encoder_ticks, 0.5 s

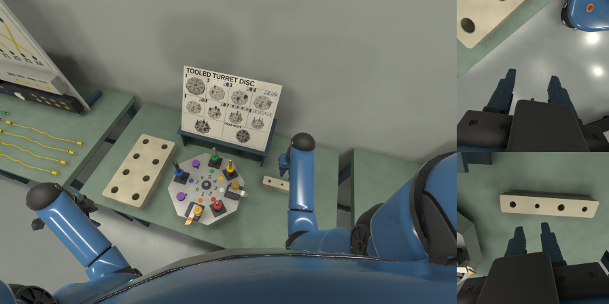R joints 18 1 105 0 -106 -4, 420 -329 960, 1 0 -100, -25 -97 0, 26. L joints 35 3 110 0 -112 -111, 375 424 997, 0 0 -100, -97 -25 0, 52. Torso joints 830. Base. Head -11 58. Camera 97 -15 1742, 52 -10 -85, -20 -98 0
2258,2057,3244,2051,846,2003,26,2451,2077,3297,2051,771,790,52,830,0,0,2048,1918,2710

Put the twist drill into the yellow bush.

2269,2058,3233,2045,851,1991,26,2450,2076,3297,2050,771,790,52,830,0,0,2048,1919,2710
